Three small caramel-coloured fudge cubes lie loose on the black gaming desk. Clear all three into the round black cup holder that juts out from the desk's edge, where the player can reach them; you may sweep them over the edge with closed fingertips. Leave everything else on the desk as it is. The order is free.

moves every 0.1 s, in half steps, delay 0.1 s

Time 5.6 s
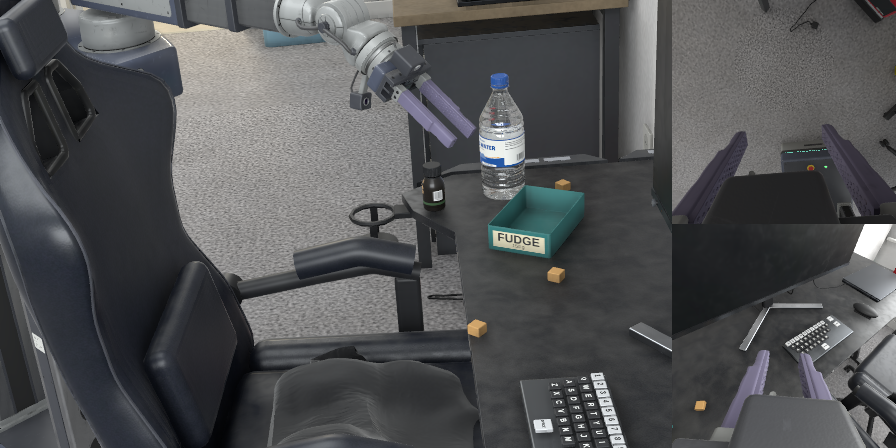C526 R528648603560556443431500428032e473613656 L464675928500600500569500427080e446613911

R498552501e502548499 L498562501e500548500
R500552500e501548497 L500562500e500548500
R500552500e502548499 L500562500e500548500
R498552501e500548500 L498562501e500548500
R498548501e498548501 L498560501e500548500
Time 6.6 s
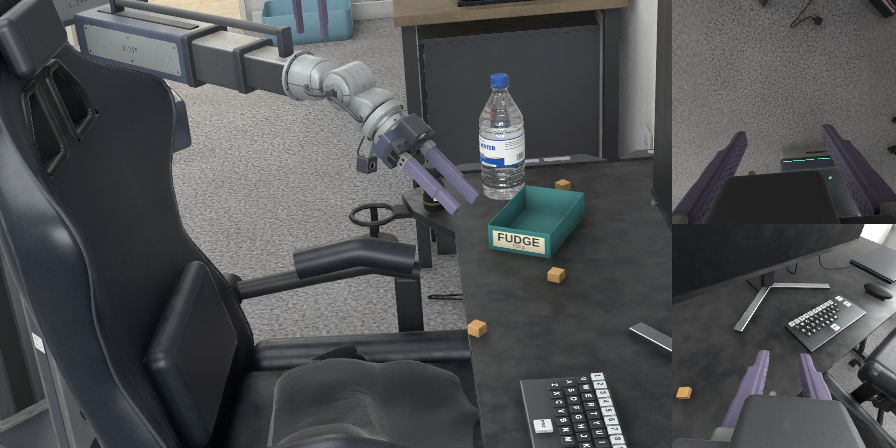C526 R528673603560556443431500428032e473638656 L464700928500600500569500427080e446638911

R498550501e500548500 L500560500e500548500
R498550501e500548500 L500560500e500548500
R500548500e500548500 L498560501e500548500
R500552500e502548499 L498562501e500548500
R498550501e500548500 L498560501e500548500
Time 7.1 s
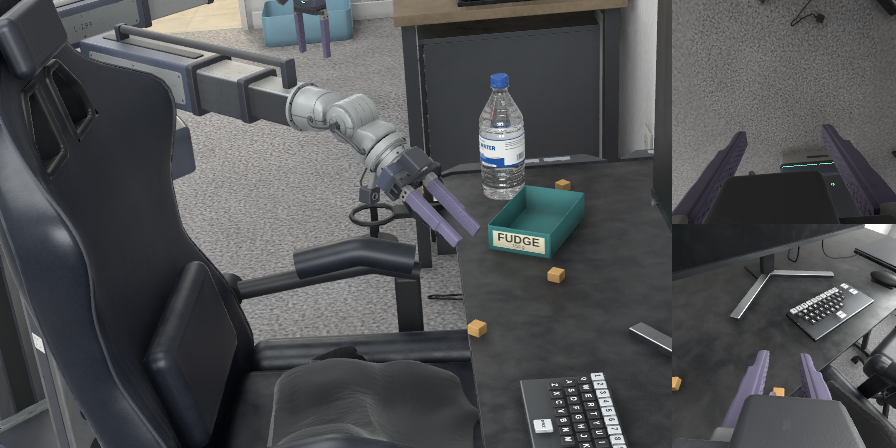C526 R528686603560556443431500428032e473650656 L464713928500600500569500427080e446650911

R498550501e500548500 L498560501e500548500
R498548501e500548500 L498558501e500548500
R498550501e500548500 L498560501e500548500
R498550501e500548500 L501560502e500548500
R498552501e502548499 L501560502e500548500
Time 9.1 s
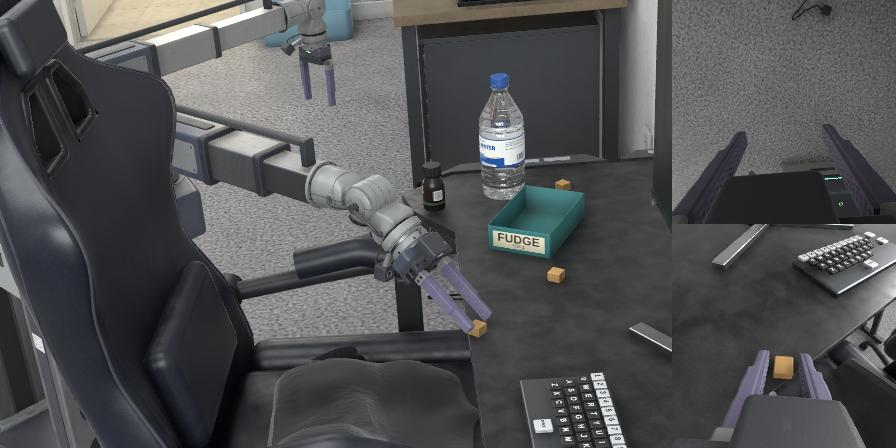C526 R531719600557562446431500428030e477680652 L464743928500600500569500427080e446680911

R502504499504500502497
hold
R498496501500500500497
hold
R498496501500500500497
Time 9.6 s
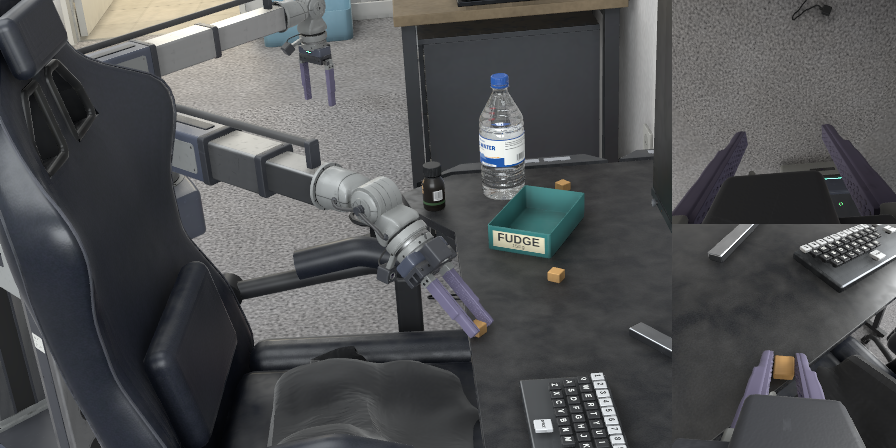C526 R531721600555564447431500428023e479680650 L464743928500600500569500427080e446680911

hold
R500498500500500500497
hold
R498496501
R494486506494500494500
R490474510490500490500
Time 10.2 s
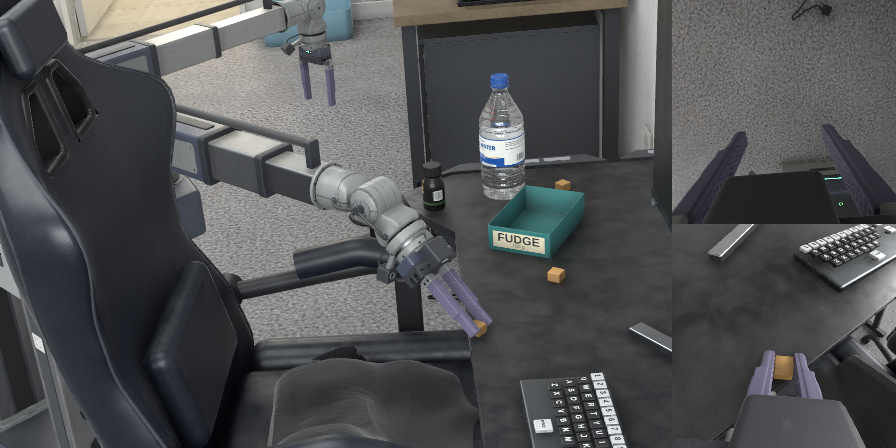C526 R531721600556564447431500428019e479680650 L464743928500600500569500427080e446680911

R484468516489500488500
R482470517489500488500
R488478511
hold
hold
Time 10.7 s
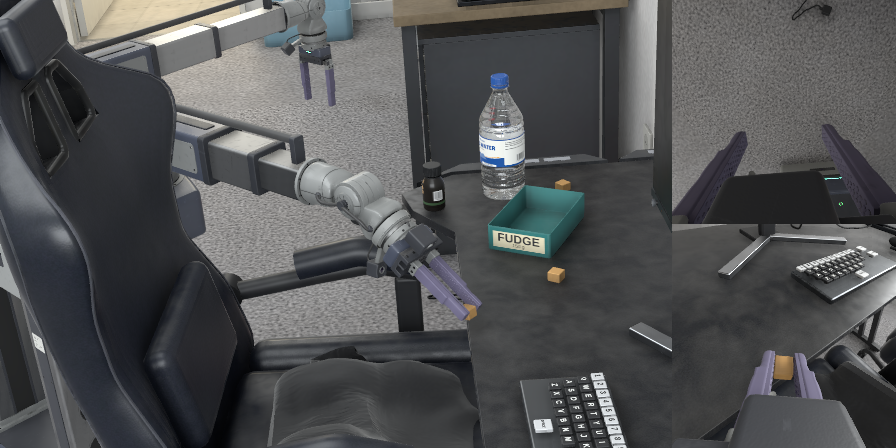C526 R528715603560555442431500428019e473680656 L464743928500600500569500427080e446680911

hold
hold
R489490518498502497500
R481484539494504494500
R474480571494508494500
R471484590494512494500
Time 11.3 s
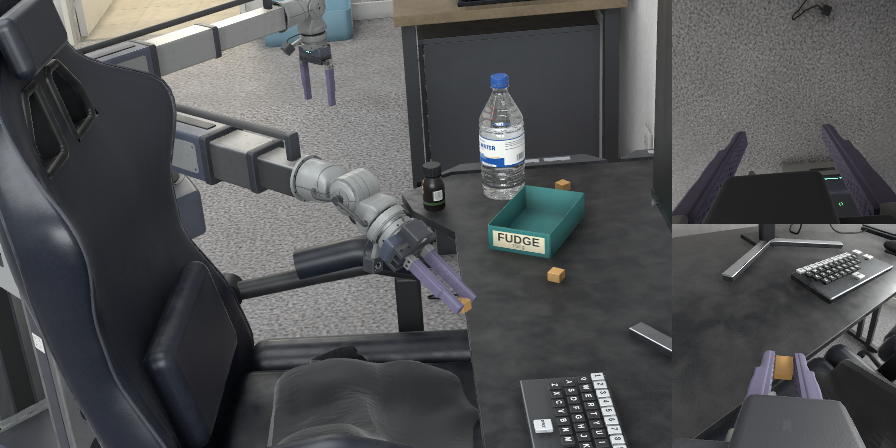C526 R526713607561552440430500429019e470680660 L464743928500600500569500427080e446680911

R470488605496516498500
R473494610499518498500
R474496612500518500500
R476498611500518500500
R477496612500518500500
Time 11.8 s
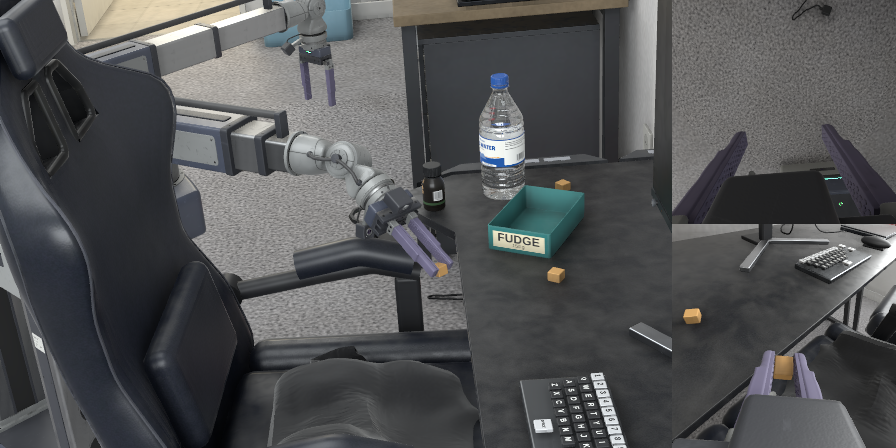C526 R519712634552550431421500439019e466680687 L464743928500600500569500427080e446680911

R477496612499520498500
R476494611499520498500
R477494612499520498500
R478496614499520498500
R478496614499520498500
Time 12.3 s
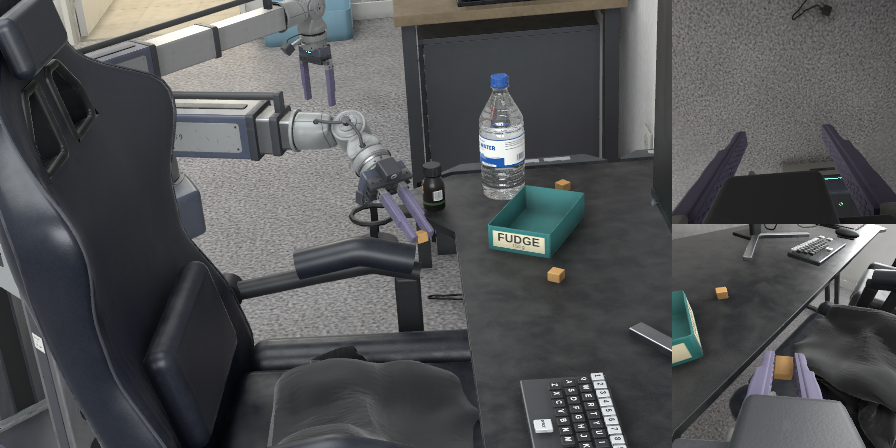C526 R514711662540549422411500454019e464680715 L464743928500600500569500427080e446680911

R474498612500520500500
R473500613501520502500
R470504612503520501500
R469508610505522501500
R463512612508524502500
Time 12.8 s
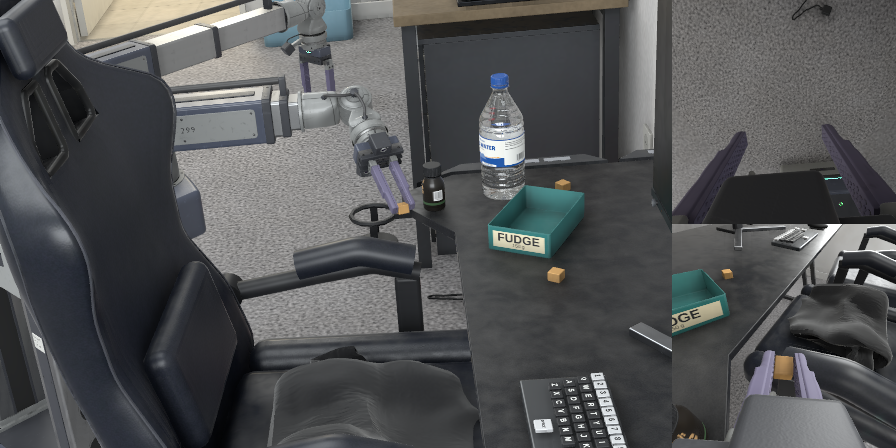C526 R507711690527549417405500470019e465680739 L464743928500600500569500427080e446680911

R462516610508524502500
R459520609513524502500
R459528605515526503500
R462536591521524504500
R471544570525518504500
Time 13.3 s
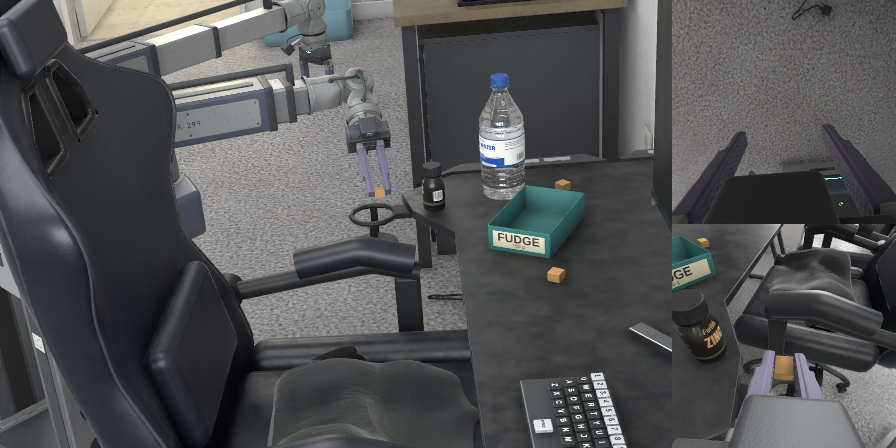C526 R497716717508556418400501490019e467680760 L464743928500600500569500427080e446680911

R482552541532512503500
R492558514536506502500
R496556498538502501500
R499552491538500501500
R500546488538500501500
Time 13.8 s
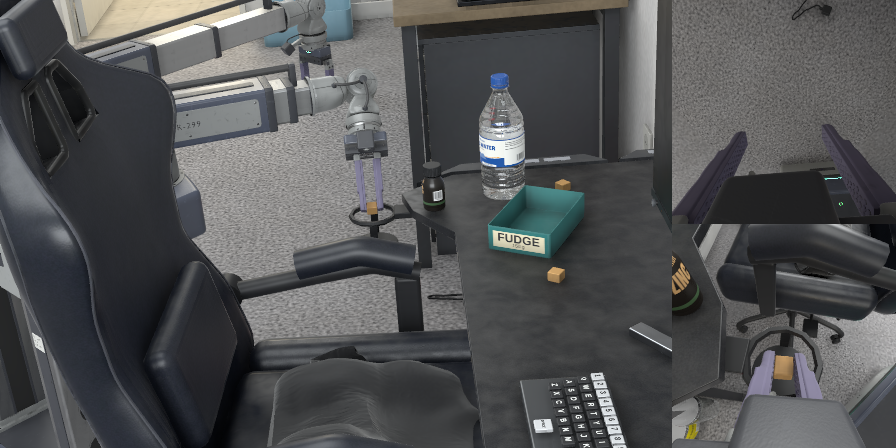C526 R494729724501577436400500498019e468680760 L464743928500600500569500427080e446680911

R500542488537500500500
R499536494535500501500
R500532500535500501500
R501528509535498501500
R500524512535498501500
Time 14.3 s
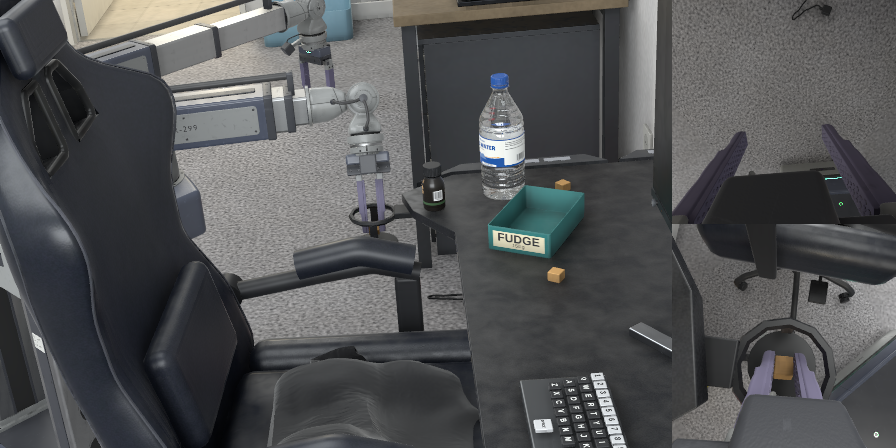C526 R494739722501593462400500498019e468680746 L464743928500600500569500427080e446680911

R499518514532500500500 L498498501
R499514514531500501500
R498508513526500501500
R498504508519500501506 L500498500
R500502507511500498500
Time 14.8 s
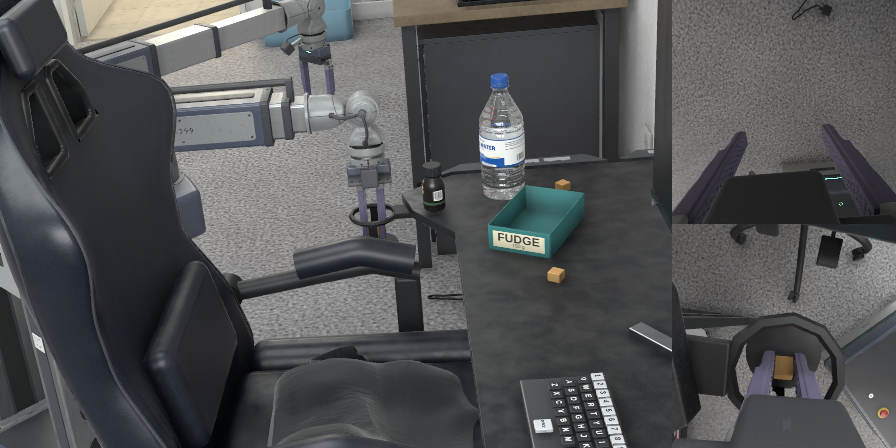C526 R494743726500599487400500498020e469680735 L464743928500600500569500427080e446680911

R499500503504500500500
hold
hold
hold
hold
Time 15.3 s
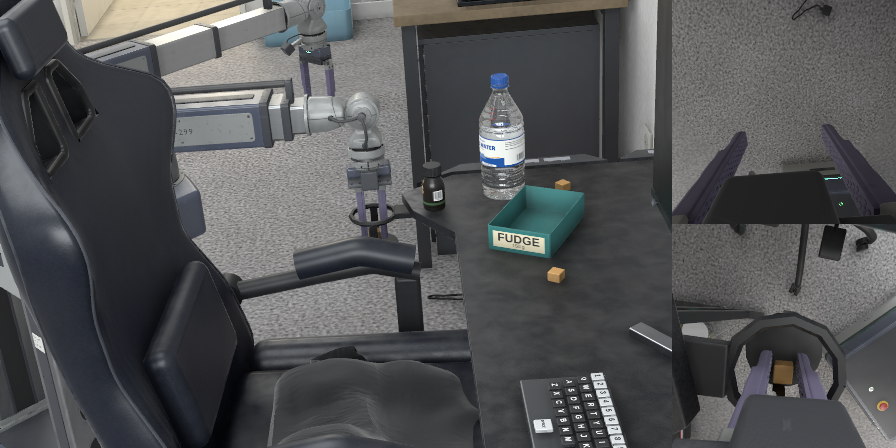C526 R494743726500600491400500498025e468680733 L464743928500600500569500427080e446680911

R501496497491500501500
R500492493484500500500
R500488488474500499500
R500482484467500498500
R500476484462500499500
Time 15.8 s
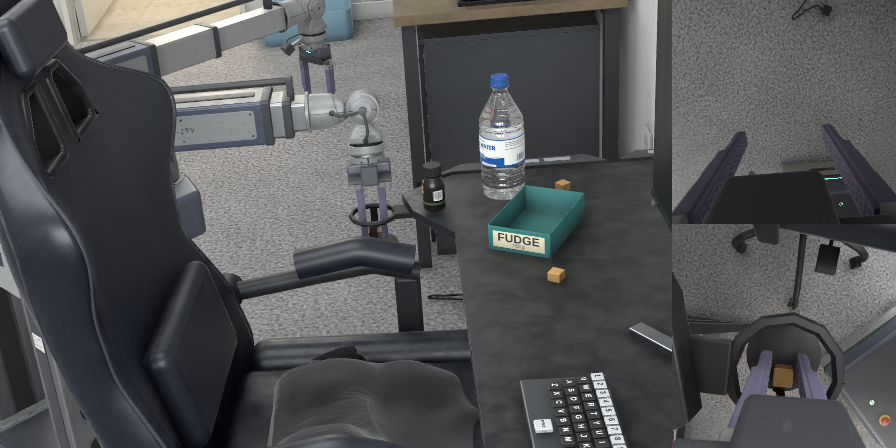C526 R494742724501598478400500497025e468680737 L464743928500600500569500427080e446680911

R499470487461500500500
R499464494461500500500
R498458501461500500500
R501454509460500498500
R499450514462500499500
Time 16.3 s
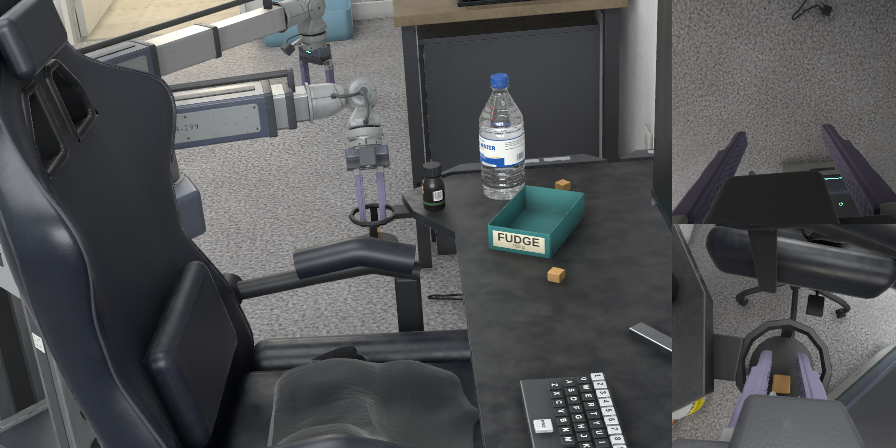C526 R494734723501585447400500498025e468680750 L464743928500600500569500427080e446680911

R498444513461500500500
R500440504461500500500
R506442487465496499500
R513448467469492499507
R523456436476482498500
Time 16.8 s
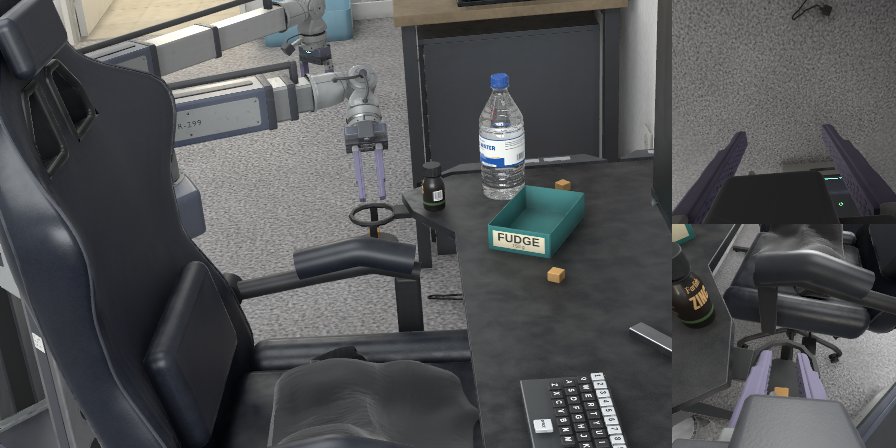C526 R495720723503563423400500496025e469680764 L464743928500600500569500427080e446680911

R535462408480474498500
R542470393485472497500
R547476390489470497500
R550480390492470498500
R551484392494470497500
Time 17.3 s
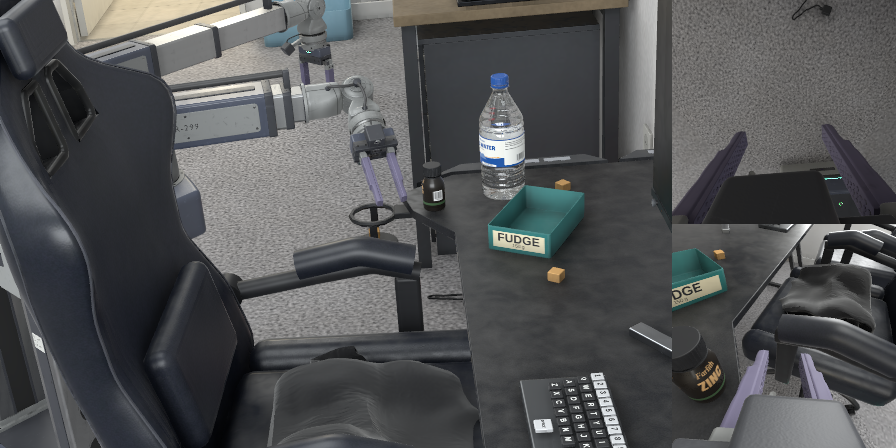C526 R504713699522552417403500474032e466680750 L464743928500600500569500427080e446680911

R552488394496470498500
R554492393497468499500
R560494396499468498500
R567496399499468498500
R575498406500468500500
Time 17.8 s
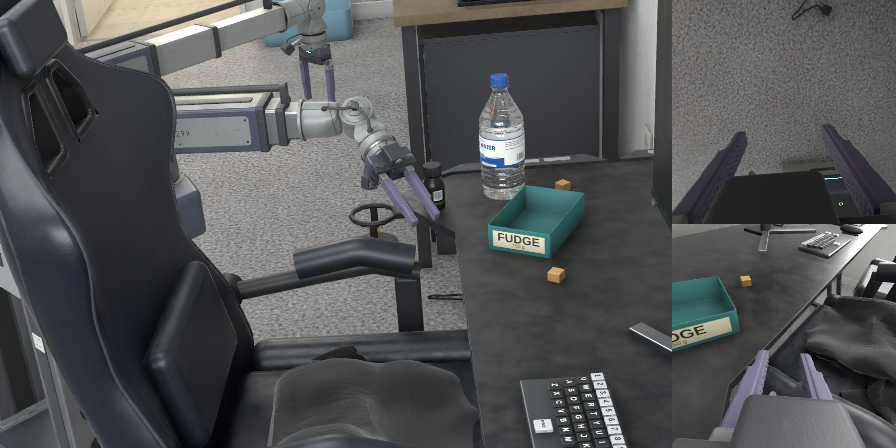C526 R518711673543549424413500451032e466680727 L464743928500600500569500427080e446680911

R582498411500470500500
R588496417501470497500
R591494422501472497500
R594496427499474498500
R597498432500474500500
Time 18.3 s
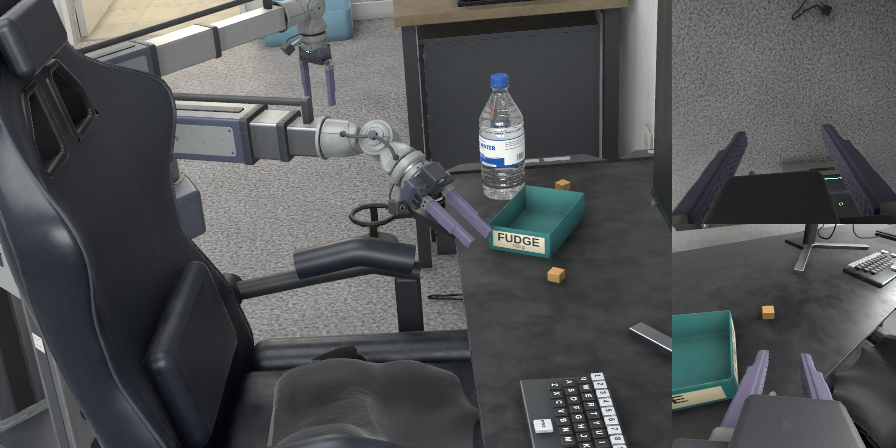C526 R540711652561549438428500430032e477680703 L464743928500600500569500427080e446680911

R593504442502478503500
R585510451503482505500
R565512465506488506500
R543512475506492506500
R519508489
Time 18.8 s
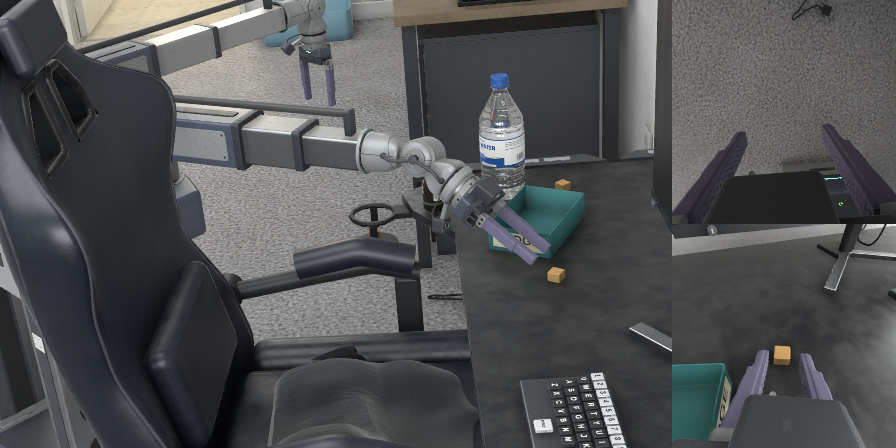C526 R560714639568553449440500420032e495680683 L464743928500600500569500427080e446680911

R505502497
hold
R498498501500500500500
hold
R505504497502500503500
R513516490505500509500
R518524487509500511497
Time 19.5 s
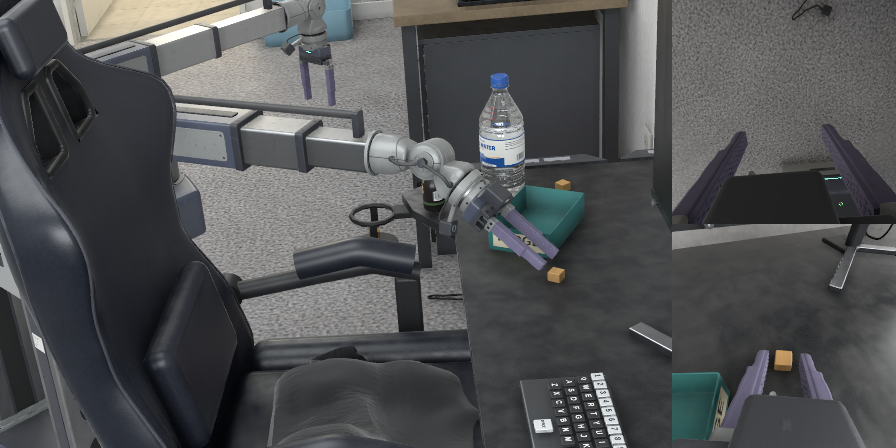C526 R563716638567556451441500419032e498680680 L464743928500600500569500427080e446680911

R516526488510500513500
R509520492509500511500
R503510498504500507496
R498500501501500502500
R498496501500500500497
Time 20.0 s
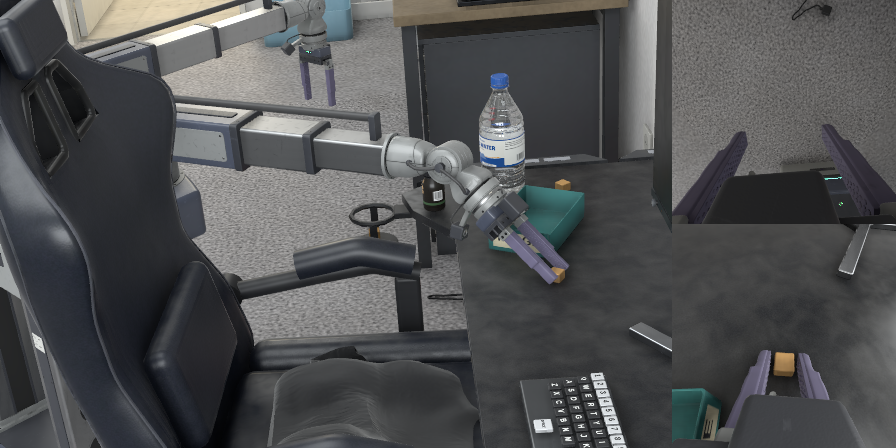C526 R566721635562564455441500419028e505680676 L464743928500600500569500427080e446680911

hold
R500498500500500500497
R498496501
R498496501500500500497
hold
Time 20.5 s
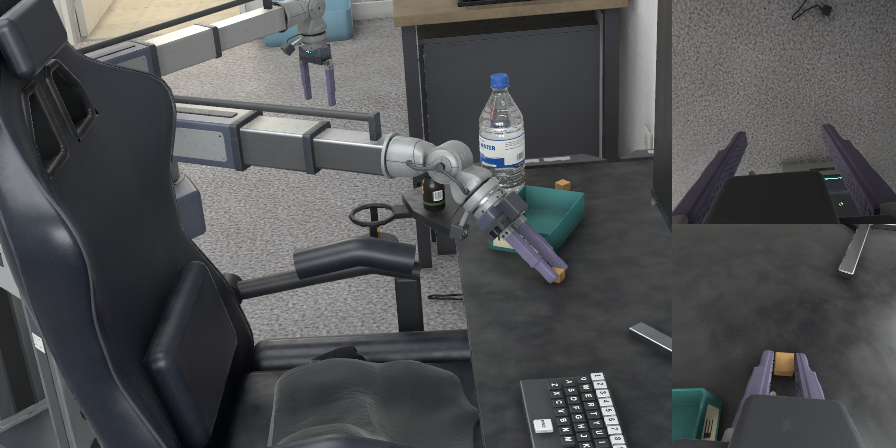C526 R566721635562564455441500419021e505680676 L464743928500600500569500427080e446680911

hold
R497490502498500497500
R490480506495500491500
R484470512490500487497
R481468515490500487496
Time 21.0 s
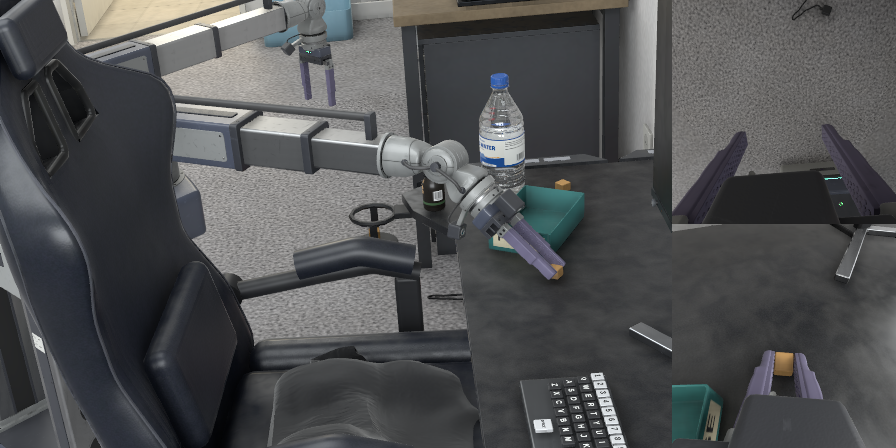C526 R565719636564561453441500419020e503680677 L464743928500600500569500427080e446680911

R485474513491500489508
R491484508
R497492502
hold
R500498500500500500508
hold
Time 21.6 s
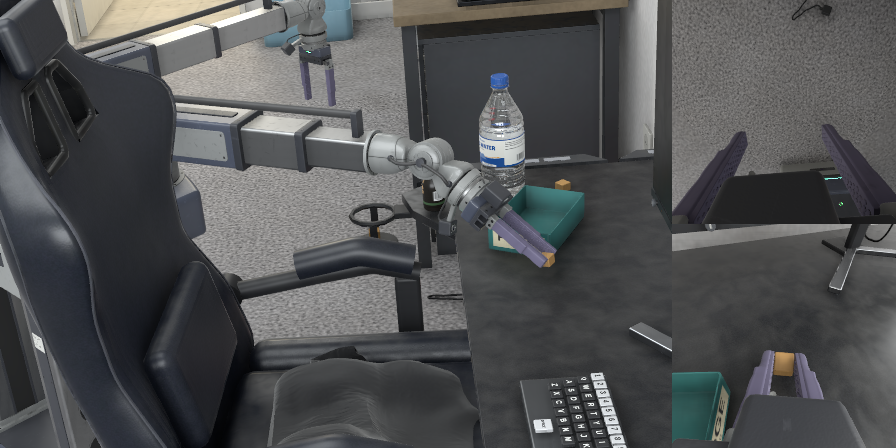C526 R562715638567555450441500419021e498680681 L464743928500600500569500427080e446680911

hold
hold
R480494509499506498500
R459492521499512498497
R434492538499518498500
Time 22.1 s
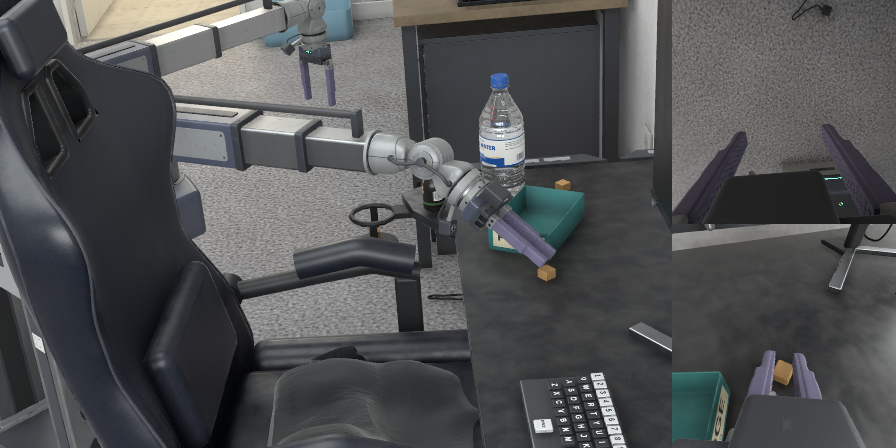C526 R561715638567555449440500420019e497680682 L464743928500600500569500427080e446680911

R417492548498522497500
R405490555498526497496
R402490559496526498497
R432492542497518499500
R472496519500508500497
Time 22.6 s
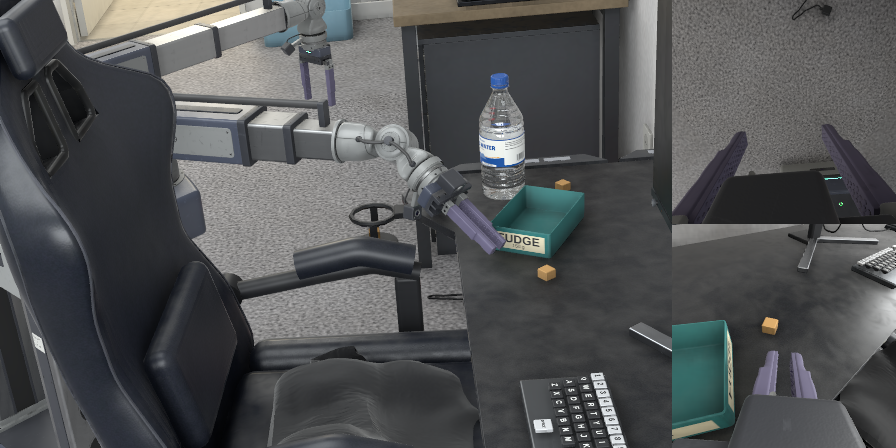C526 R541713650557552437426500433013e482680699 L464743928500600500569500427080e446680911

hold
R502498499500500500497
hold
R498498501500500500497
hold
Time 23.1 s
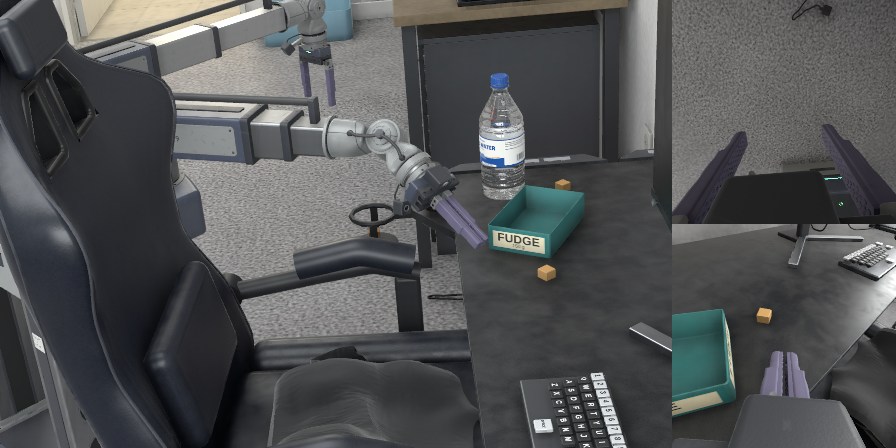C526 R538713652555552435424500435003e480680702 L464743928500600500569500427080e446680911

R500498500500500500536
R508498493
R521498481500502500500
R539500468500504500500
R557502458503506501500
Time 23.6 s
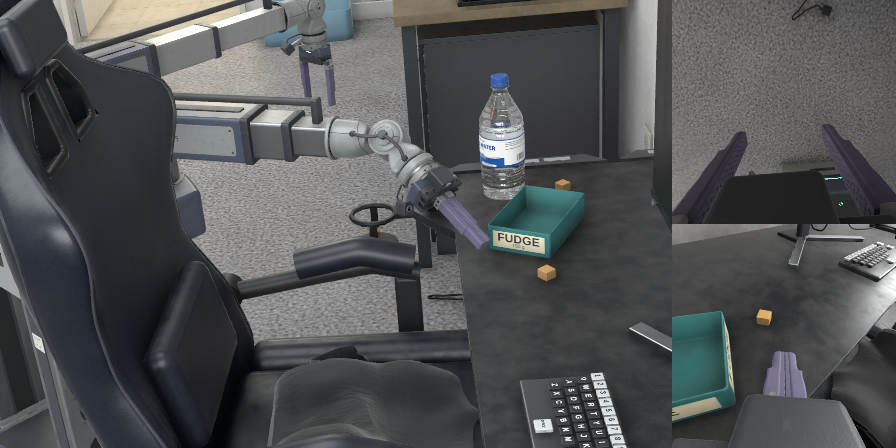C526 R539713651555552434423500436004e482680701 L464743928500600500569500427080e446680911

R567504459503506501500
R568504465504506502500
R558504473
R547502482501504502500
R529500490
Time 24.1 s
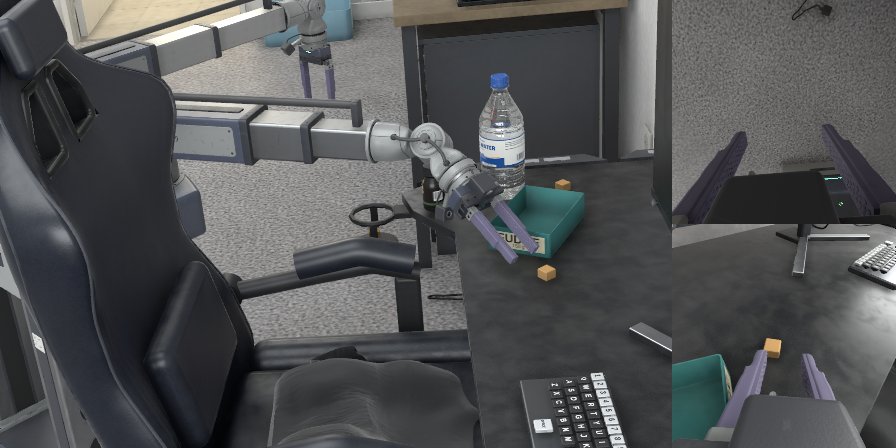C526 R555715642551554433420500439036e500680693 L464743928500600500569500427080e446680911

R512498497500502500500
hold
hold
R505510493505500504500
R512522484511500507500
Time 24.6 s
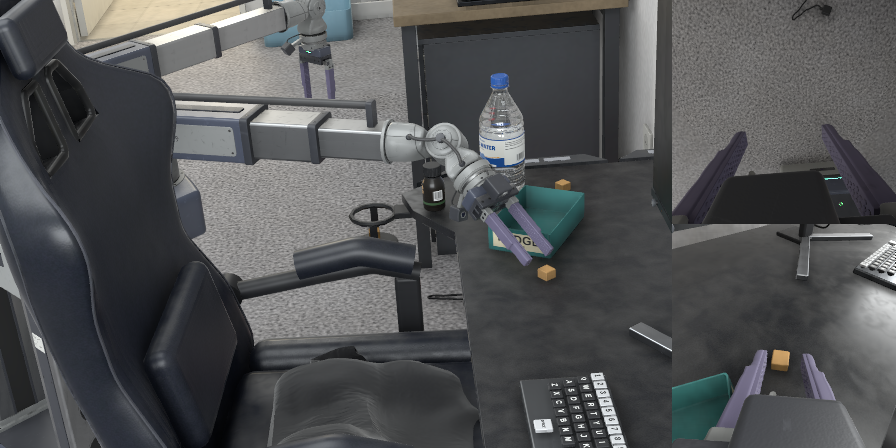C526 R559715640550555433420500441036e504680692 L464743928500600500569500427080e446680911

R514528480515500510500
R510524485512500509500
R503514494507500505500
R500504500
hold
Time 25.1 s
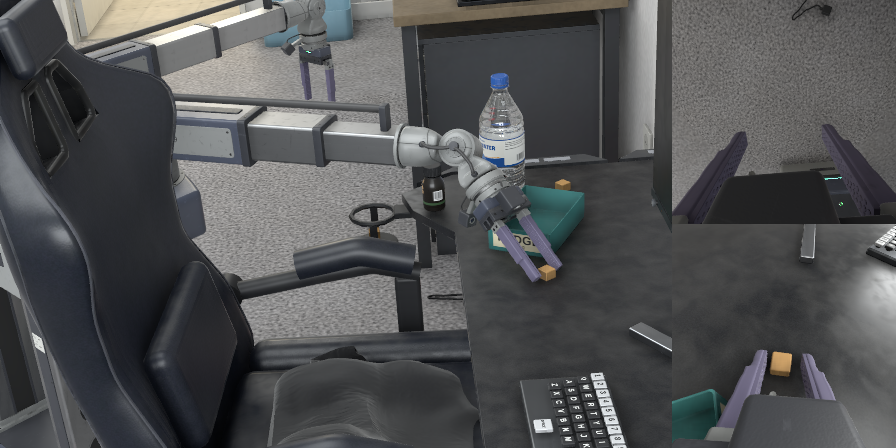C526 R561721637546564438420500441036e510680686 L464743928500600500569500427080e446680911

R498498501500500500497
R500498500500500500496
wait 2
R498496501500500500497
hold
R499496503500500500497
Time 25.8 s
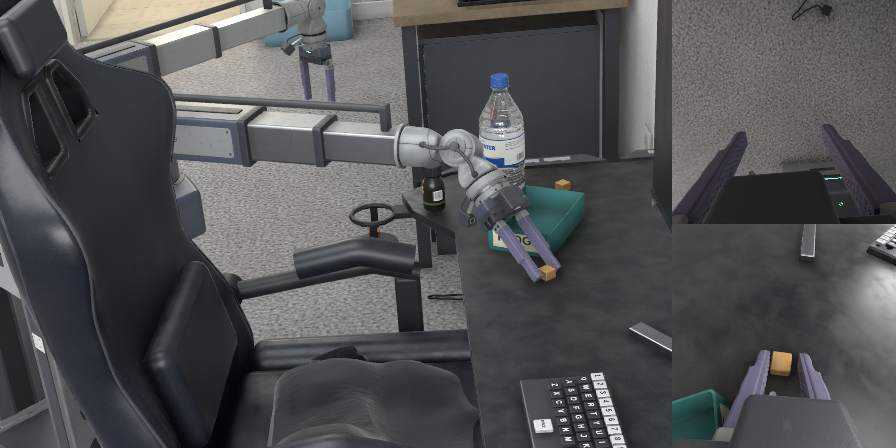C526 R561721637545564438419500441030e510680685 L464743928500600500569500427080e446680911

hold
R498496501500500500497
hold
R500498500500500500497
R500498500
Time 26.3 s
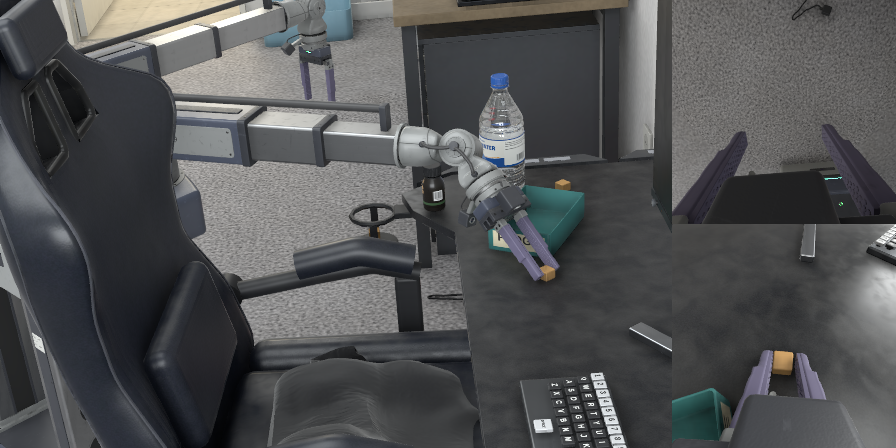C526 R561721637545564438419500441024e510680686 L464743928500600500569500427080e446680911

R498498501500500500497
R498496501
hold
hold
R498496501
R494486506495500496500
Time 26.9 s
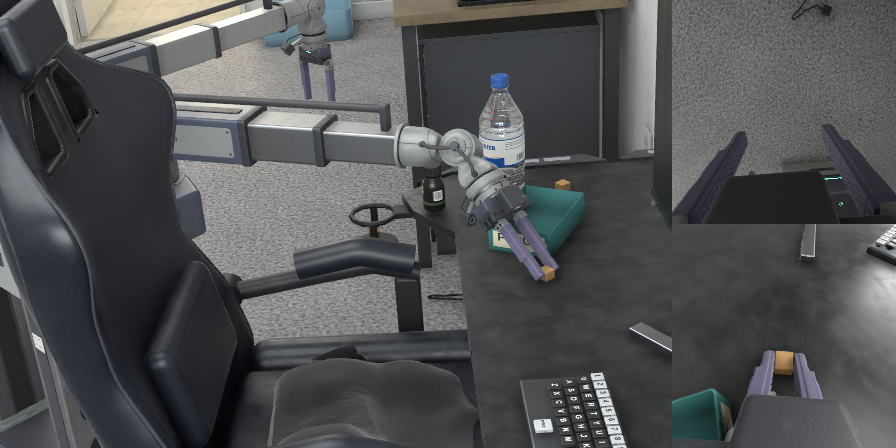C526 R561721637545564438419500441020e510680686 L464743928500600500569500427080e446680911

R490474510489500493500
R487466517487500489500
R485468518487500489500
R489480513
hold
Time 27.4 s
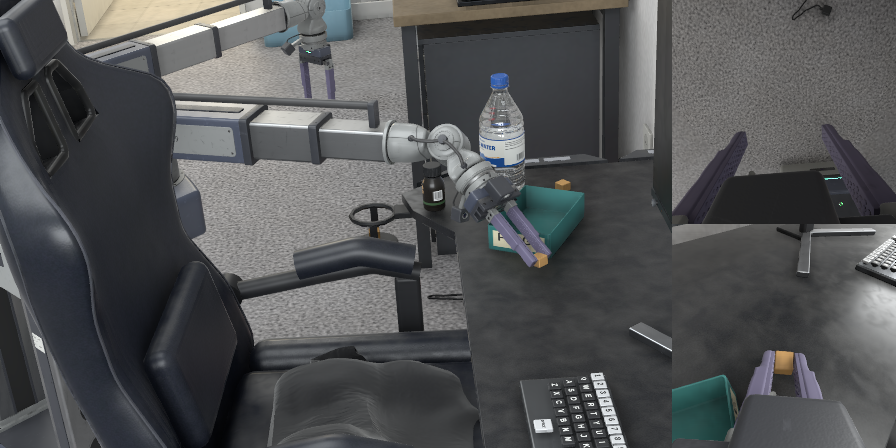C526 R559716640549556433420500441020e505680691 L464743928500600500569500427080e446680911

R498496501
hold
hold
R483488510496500498500
R462478522491502496500
R433474541490506494500
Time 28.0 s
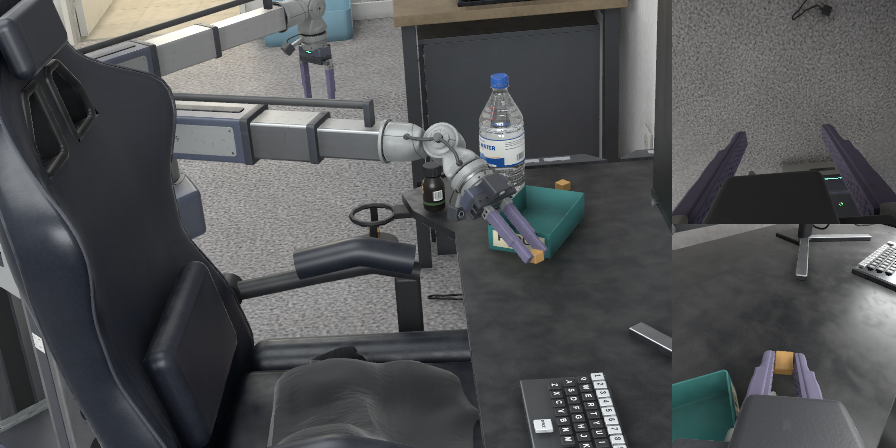C526 R557714642550553432419500441020e503680692 L464743928500600500569500427080e446680911

R414478552492510493500
R402484559495512496500
R403488563496512498500
R404492569497514499500
R408494576499516498500
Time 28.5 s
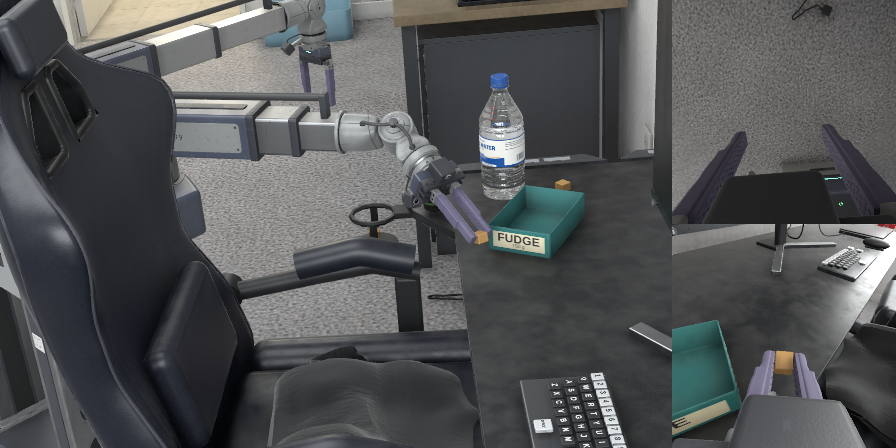C526 R535710655546547425415500448020e484680708 L464743928500600500569500427080e446680911

R411496582500518500500
R416498586500518500500
R423500591500518500500
R430500596501520502500
R438502600501522502500
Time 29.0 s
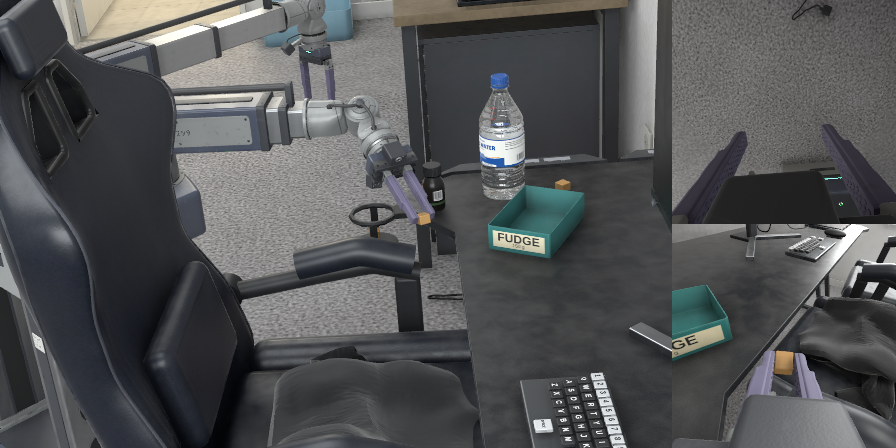C526 R514710677534547419408500461020e469680728 L464743928500600500569500427080e446680911

R445506605504522502500
R449510608505524501500
R455514609508524502500
R460518611510526501500
R463522612513526502500
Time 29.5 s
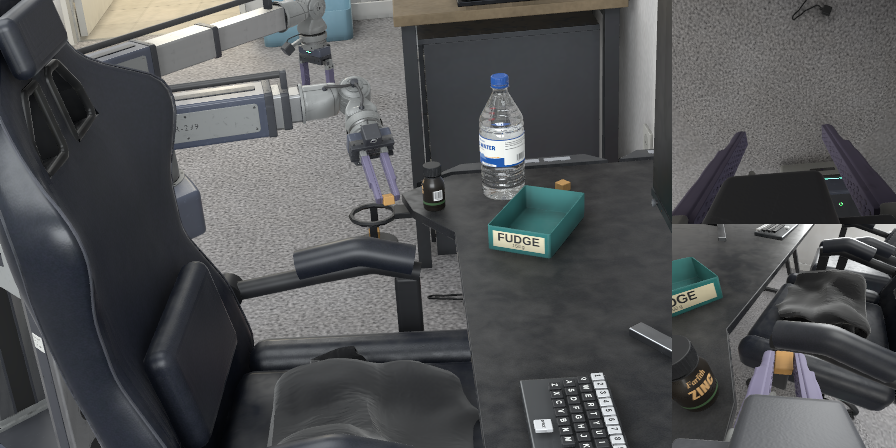C526 R501712703517550415402500480020e465680750 L464743928500600500569500427080e446680911

R468532604518524503500
R473540589523520503500
R483548558530514504500
R491554528534508503500
R498558504538504501500
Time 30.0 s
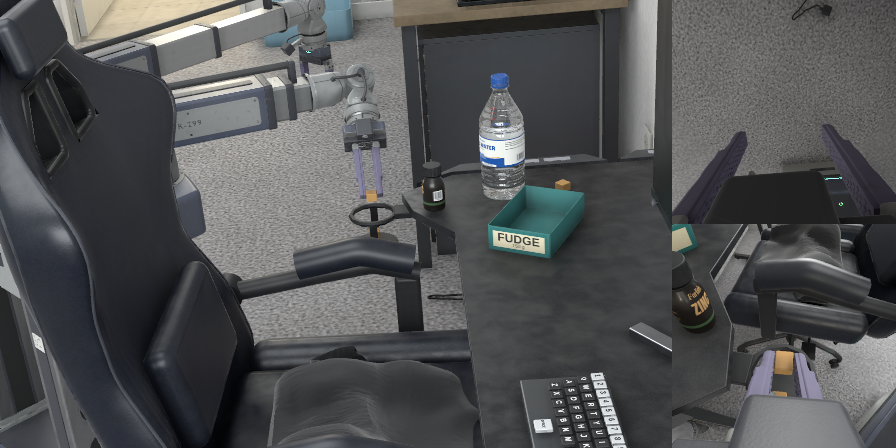C526 R494721724503565424400500497020e468680764 L464743928500600500569500427080e446680911

R500556493539502500500
R501550486538500501500
R500544484538500501500
R501538486535500501500
R499534491535500501500
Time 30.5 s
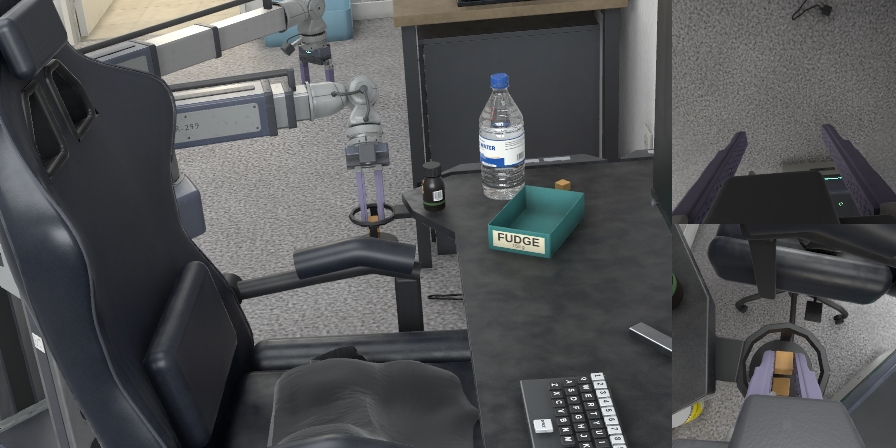C526 R494734722501586448400500498020e468680752 L464743928500600500569500427080e446680911

R501528497532498500500
R499522503530500499500
R500514507521500500500
R499506510512500500500
R498502513507500500500
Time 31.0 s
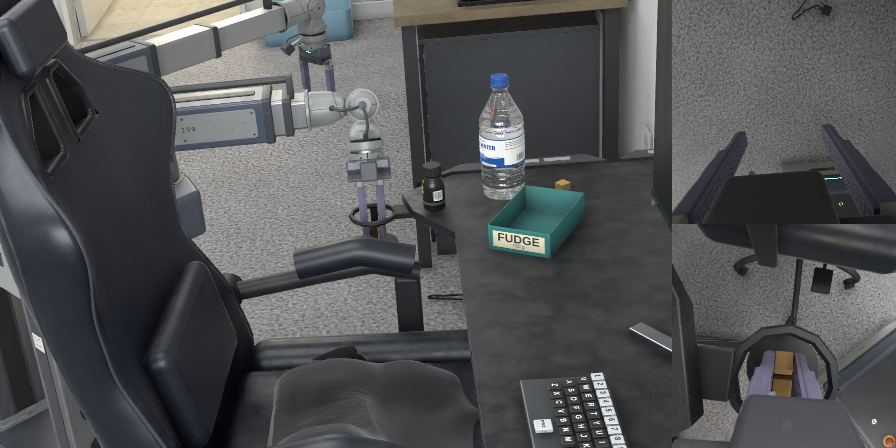C526 R494740722501595470400500498020e468680740 L464743928500600500569500427080e446680911

R497502511504500500500
R500502504507500500500
R501504497509500499505
R500502496507500500500
hold
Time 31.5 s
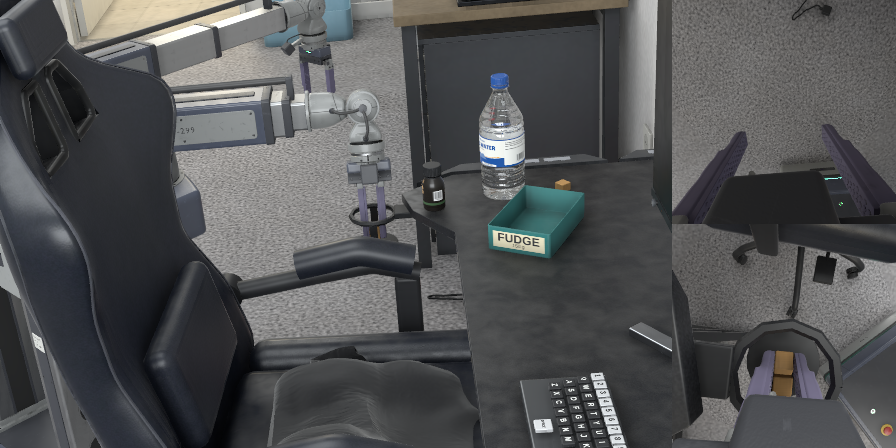C526 R494741723501597476400500498021e468680739 L464743928500600500569500427080e446680911

hold
hold
hold
hold
R501494497493500500500
R500488496483500498500
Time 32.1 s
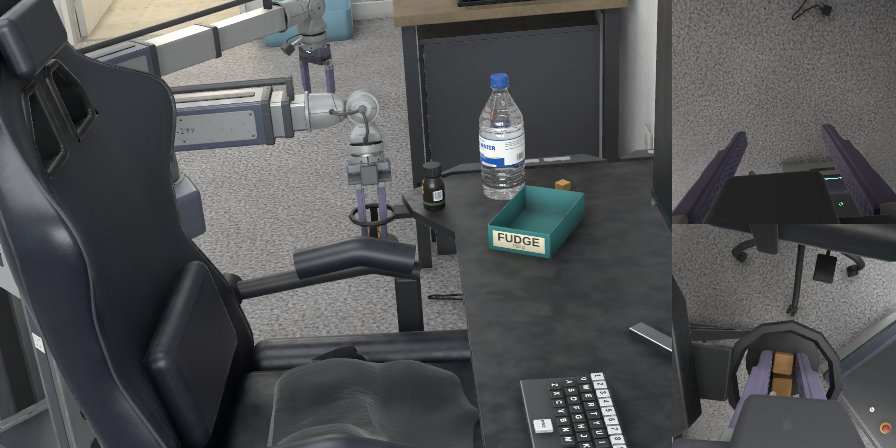C526 R494741723500597476400500498025e468680738 L464743928500600500569500427080e446680911

R500480493474500499500
R499474494468500500500
R500466496462500499500
R498460501462500499500
R499456510462500499500
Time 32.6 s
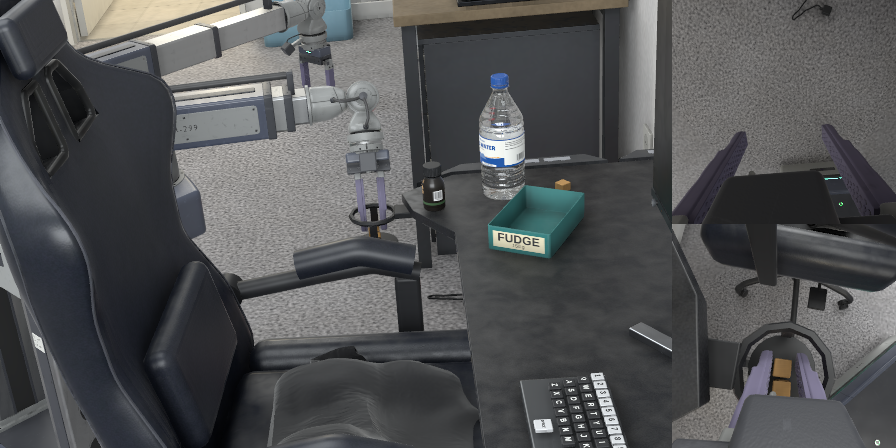C526 R494736721501588453400500498025e468680747 L464743928500600500569500427080e446680911

R499450519462500499500
R500444516461500500500
R502440511461500500500
R513442511463498500500
R531446514469498499515
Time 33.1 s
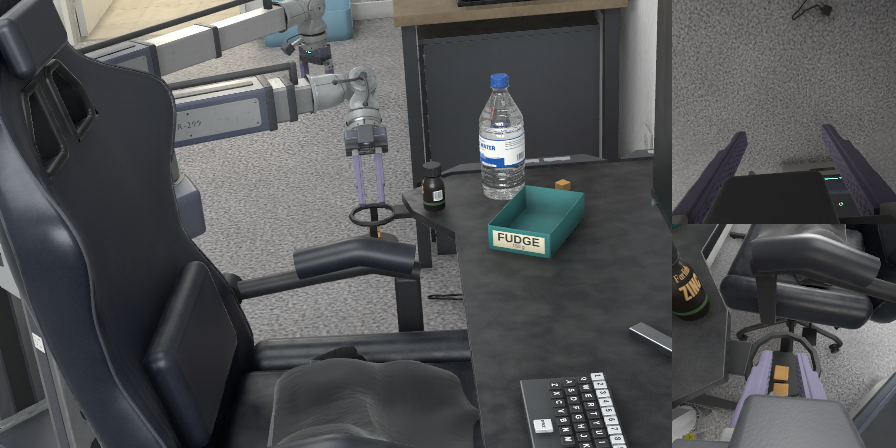C526 R494723725502568426400500497025e469680762 L464743928500600500569500427080e446680911

R560456523476494498500
R587466531481492499500
R604476537488488500500
R613484539493488500500
R612488537495488499500
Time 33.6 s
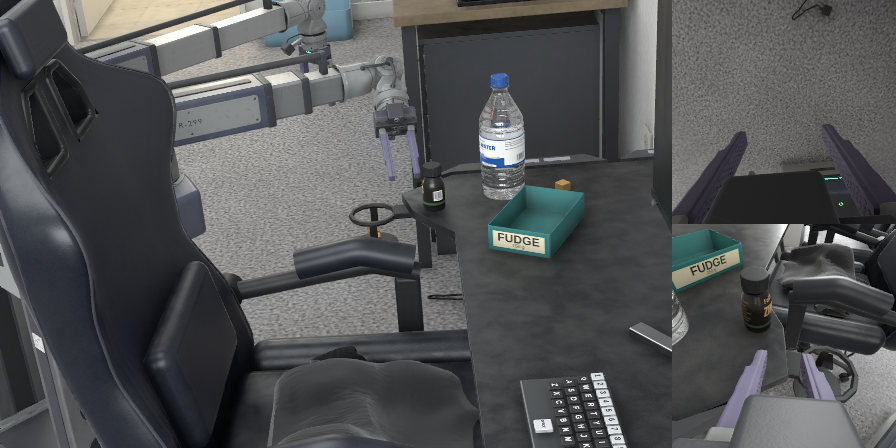C526 R513715732508554416400500491040e483680774 L464743928500600500569500427080e446680911

R612490534497488499500
R615492531497486499500
R614494526497486499500
R614494522497486499500
R617494518499486498500
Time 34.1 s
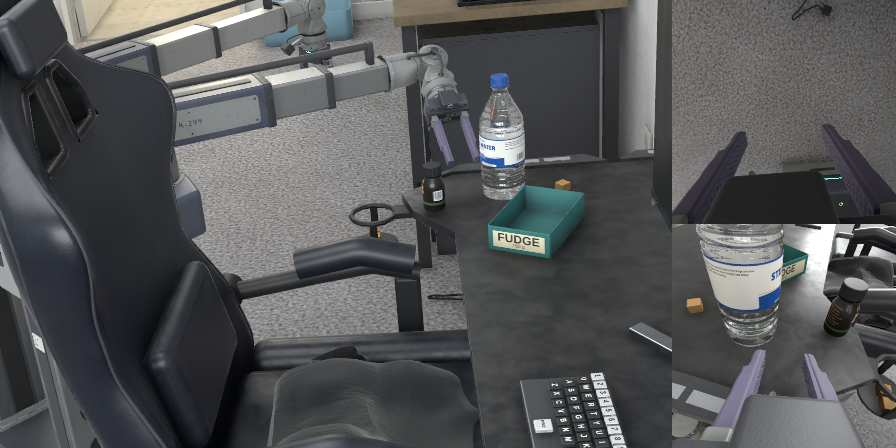C526 R542713740517552416402500480040e505680783 L464743928500600500569500427080e446680911

R618494508499484498500
R617492495497484499500
R610492471497482499500
R600496449499484498500
R576502431502484499500
